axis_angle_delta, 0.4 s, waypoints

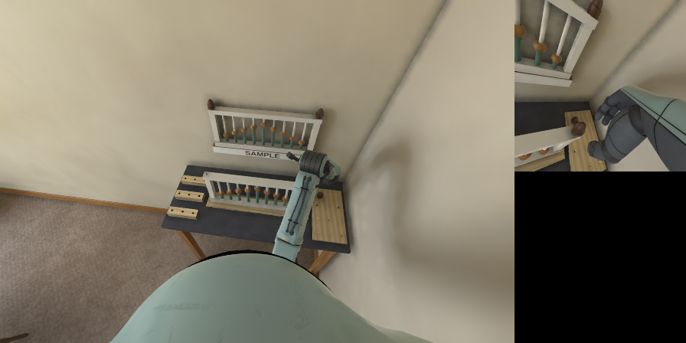R 541 -332 1099, 0 0 -100, 50 -87 0, 44, tips 19 25 149, 31 88 150, 8 88 150, -14 48 80. Base. Head -9 53. Camera 103 -12 1803, 60 -10 -79, -16 -99 0

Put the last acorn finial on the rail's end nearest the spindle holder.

position: -3.5 -1.9 -0.3; rotation: 0.02 0.00 1.00 25.0; gripper: 4.4; thumb: 0.0 0.0 0.0; index: 0.0 -0.1 0.0; middle: 0.0 0.0 0.0; ring: 0.0 0.0 0.0
base: 0.0 0.0 0.0
head: 0.1 0.0
